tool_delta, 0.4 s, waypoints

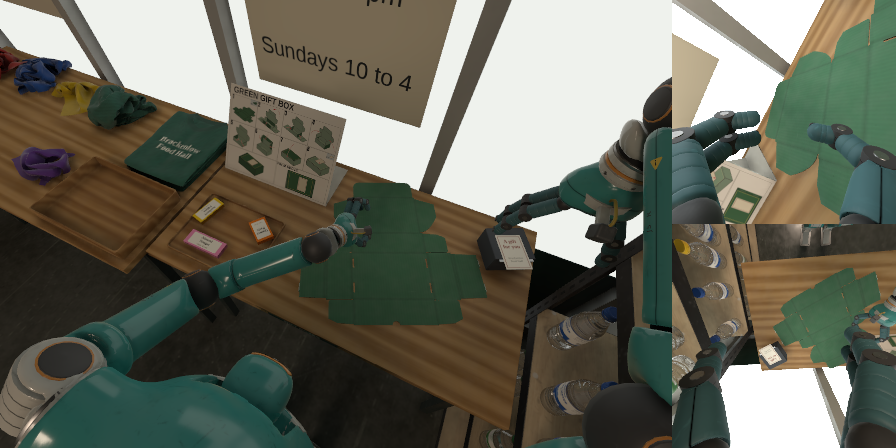R 334 416 255, 0 100 0, -90 0 44, 126, tips 0 -75 146, 12 74 147, -12 74 147. L 103 760 536, 58 44 68, 18 75 -64, 46, tips 0 32 130, 12 -31 130, -12 -31 130. Base. Camera 904, 1 83 56, 100 -2 0

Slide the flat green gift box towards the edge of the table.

R500500500 L445499491498464422501t500501501i500499500m500499500
